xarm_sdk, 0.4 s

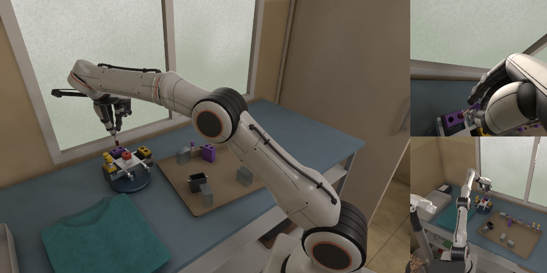R 846 -113 215, 1 -7 -100, 49 -87 7, 5, tips 21 53 176, 34 80 178, 8 79 177, -15 61 79, -31 60 72. Base. Camera 121 467 709, 42 -74 -52, -87 -50 1
arm.set_servo_cartesian([846.0, -113.0, 215.1, 176.2, 1.1, 29.2])
arm.set_gripper_position(29)
arm.move_thumb(20.7, 53.3, 176.5)
arm.move_index(34.3, 79.7, 178.1)
arm.move_middle(8.3, 78.8, 177.3)
arm.move_ring(-14.6, 61.0, 79.3)
arm.move_little(-31.1, 59.7, 72.1)
base.move(0.0, 0.0, 0.0)

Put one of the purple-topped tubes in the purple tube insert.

arm.set_servo_cartesian([853.6, -102.0, 208.8, 176.5, 0.7, 29.1])
arm.set_gripper_position(0)
arm.move_thumb(21.5, 62.1, 174.0)
arm.move_index(32.5, 73.6, 175.9)
arm.move_middle(8.7, 76.2, 176.0)
arm.move_ring(-15.0, 61.6, 78.9)
arm.move_little(-30.4, 59.6, 72.1)
base.move(0.1, 0.0, 0.0)
